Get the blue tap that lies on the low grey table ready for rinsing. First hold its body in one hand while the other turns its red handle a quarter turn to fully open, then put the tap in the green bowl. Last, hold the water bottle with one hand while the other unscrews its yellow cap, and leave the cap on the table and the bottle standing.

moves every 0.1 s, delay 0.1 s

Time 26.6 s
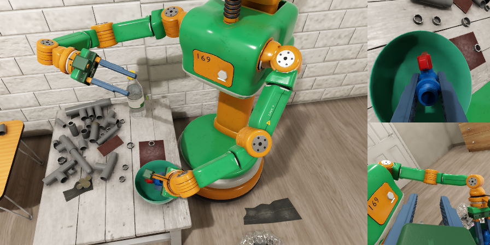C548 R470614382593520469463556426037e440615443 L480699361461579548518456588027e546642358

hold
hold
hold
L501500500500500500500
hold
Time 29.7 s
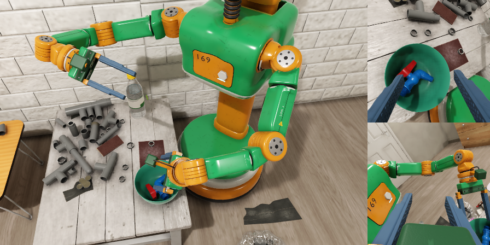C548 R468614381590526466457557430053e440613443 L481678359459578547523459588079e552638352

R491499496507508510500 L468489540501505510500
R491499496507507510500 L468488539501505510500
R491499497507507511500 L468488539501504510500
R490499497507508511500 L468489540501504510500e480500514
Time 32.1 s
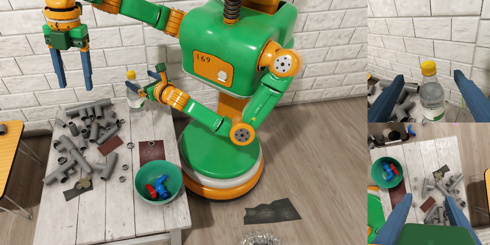C548 R437609374492597479401494510053e452579428 L461655437439527575578501563079e544655378

L500500500500501500500
hold
hold
hold
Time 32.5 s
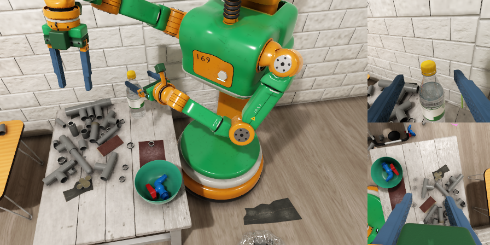C548 R437609374492597479401494510053e452579428 L461655437440527575578501562079e543655378

R501503501 L501503500
R501511501e499511500 L501510500e501510500
R501519500e500519499 L501518500e500519500
R502524500e499524500 L501524500e501523500
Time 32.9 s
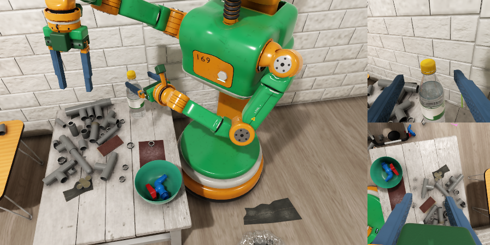C548 R437612374492597479401494510053e452581428 L461657438440527575578501562079e544656378

R502524501e498523501 L501524500e501522500
R501523501e499523500 L501524500e501521500
R501521500e500522499 L501522500e500521500
R501520500e501520499 L501520500e500520500
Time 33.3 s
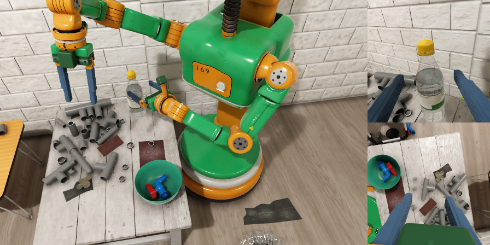C548 R437622374492597479401494510053e451592428 L461668437440527575578500562079e544666378

R501517500e502519498 L501517500e499520500
R501510501e504514496 L500510501e497516499
hold
L501500500
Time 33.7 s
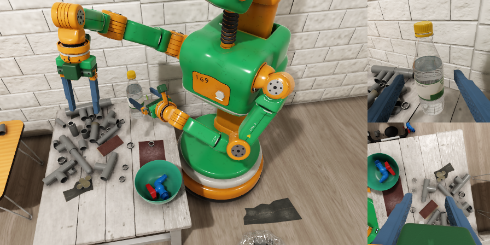C548 R437629374492597479401494510053e452599428 L461675437440527575578500562079e543674378

hold
hold
hold
Le499497495
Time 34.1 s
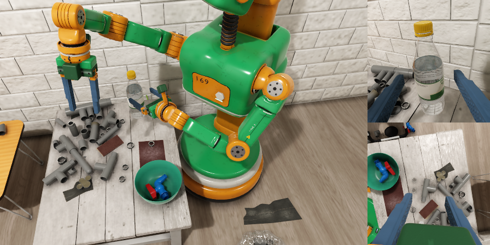C548 R437629374492597479401494510053e452600428 L461675437440527575578501562079e543675378

L501499501e497491484
Le494486477
R501500500 L501500501e493483476
Le492480477
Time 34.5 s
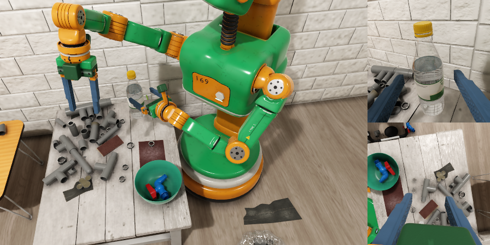C548 R437630374492597479401494510053e452600428 L461675438440527575578500563079e542671372

R501500500500501500500 L502500501e491478479
R501500500499516497500 L495505508e487485494
R501500500498537492500 L485511518
R501500501496549489500 L481513523500500499500
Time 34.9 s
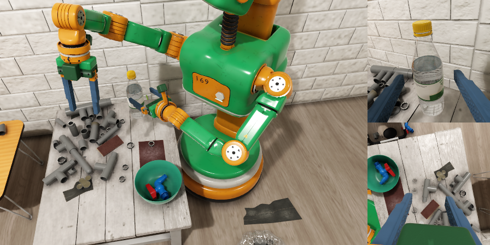C548 R437630374492597479402496520053e452599428 L460676439439527575578501563079e538663366

R501500501496552489500 L483511522
R501500500496553489500 L486507518
R502500500496552489500 L489504514500499500460e488496515
R502499500496552488500 L493502509500499500460e491495508
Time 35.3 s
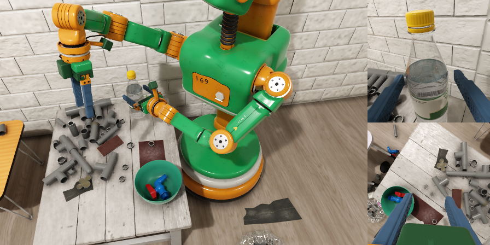C548 R437630374492597479444513582053e452599427 L452681448440528575578500563079e531664376

R501499500495553488500e502497502 L498501504499500500460
R501500500496553489500 L500501501499500500490
R501500501496552489500 L500501501500500500490
R501500500495553488500 L500501501500500501490
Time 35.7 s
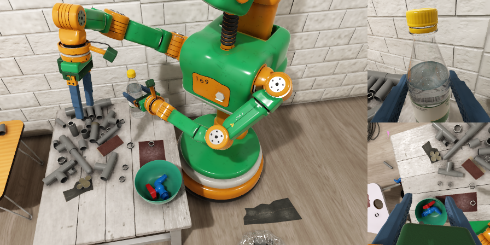C548 R437630374492598480522522595053e453598428 L450681450440528575578500563059e528662377

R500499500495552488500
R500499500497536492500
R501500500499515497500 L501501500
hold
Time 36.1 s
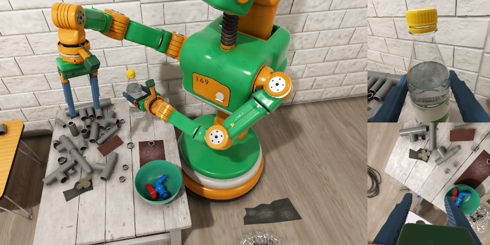C548 R437629374492597479581518556053e453598428 L450681450440528575578500563059e528662377

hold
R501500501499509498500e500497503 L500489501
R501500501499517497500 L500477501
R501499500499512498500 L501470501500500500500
